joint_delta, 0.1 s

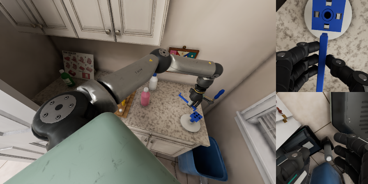R joints 12 29 -122 48 4 -17 27, 60 -327 558, -1 0 -100, 0 100 0, 40, tips 0 -30 145, 23 28 146, 0 28 146, -23 28 146. L joints 93 6 -110 56 -69 15 128, 662 42 1094, 5 -10 -99, -97 24 -7, 6, tips 0 13 145, 23 -11 146, 0 -11 146, -23 -11 146. Torso joints 940. Base. Head 45 48. Camera 111 54 1665, 47 47 -74, 70 -71 0

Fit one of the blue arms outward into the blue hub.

R500500500500500500500501t500500500i500500500m500500500r500500500 L499500500501500499501494t500475486i500515493m500513494r500513494 B500500500 E500500
